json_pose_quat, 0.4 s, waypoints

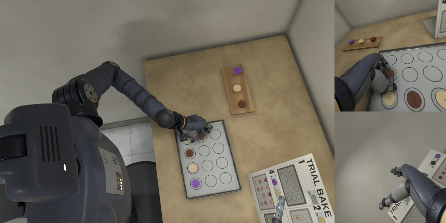R 556 -246 370, 81 56 17, 55 -83 11, 96, tips 15 -12 123, 21 106 124, 4 106 125, -13 107 122, -28 104 102. L 422 123 8, 9 -36 -93, -97 -23 0, 14, tips 17 -25 107, 17 -65 108, 6 -43 69, -10 -41 61, -22 -40 56. Camera 320 -185 1091, -1 40 -92, 95 -27 -12
{"right": {"position": [0.556, -0.246, 0.370], "rotation": [0.187, -0.602, -0.226, -0.743], "gripper": 0.096, "thumb": [0.015, -0.012, 0.123], "index": [0.021, 0.106, 0.124], "middle": [0.004, 0.106, 0.125], "ring": [-0.013, 0.107, 0.122], "little": [-0.028, 0.104, 0.102]}, "left": {"position": [0.422, 0.123, 0.008], "rotation": [0.118, 0.770, -0.609, 0.149], "gripper": 0.014, "thumb": [0.017, -0.025, 0.107], "index": [0.017, -0.065, 0.108], "middle": [0.006, -0.043, 0.069], "ring": [-0.010, -0.041, 0.061], "little": [-0.022, -0.040, 0.056]}}

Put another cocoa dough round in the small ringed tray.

{"left": {"position": [0.422, 0.123, 0.004], "rotation": [0.118, 0.768, -0.612, 0.148], "gripper": 0.012, "thumb": [0.017, -0.025, 0.106], "index": [0.017, -0.064, 0.107], "little": [-0.021, -0.040, 0.056]}}
